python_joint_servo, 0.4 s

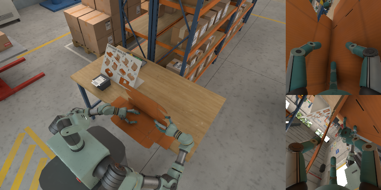R joints 35 38 -18 87 -83 90 -18, 519 -157 923, 8 99 -8, -97 6 -24, 73, tips 0 -44 146, 39 23 146, -39 22 146. L joints 26 36 -41 122 -144 45 -133, 496 27 835, 55 -78 -30, -79 -37 -48, 73, tips 0 45 147, 39 -22 147, -38 -22 147. Torso joints 266. Base. Camera -48 -450 1952, 51 39 -76, 62 -78 1
right.servo_j([0.612, 0.657, -0.319, 1.515, -1.444, 1.564, -0.309])
right.gripper.move(0.073)
right.move_thumb(0.000, -0.044, 0.146)
right.move_index(0.039, 0.023, 0.146)
right.move_middle(-0.039, 0.022, 0.146)
left.servo_j([0.447, 0.632, -0.713, 2.129, -2.518, 0.793, -2.313])
left.gripper.move(0.073)
left.move_thumb(0.000, 0.045, 0.147)
left.move_index(0.039, -0.022, 0.147)
left.move_middle(-0.038, -0.022, 0.147)
torso.move(0.266)
base.move(0.000, 0.000, 0.000)

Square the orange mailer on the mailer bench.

right.servo_j([0.438, 0.688, -0.244, 1.679, -1.448, 1.468, -0.583])
right.gripper.move(0.072)
right.move_thumb(0.000, -0.042, 0.146)
left.servo_j([0.438, 0.630, -0.715, 2.118, -2.514, 0.784, -2.314])
left.gripper.move(0.081)
left.move_thumb(0.000, 0.048, 0.147)
left.move_middle(-0.049, -0.021, 0.147)
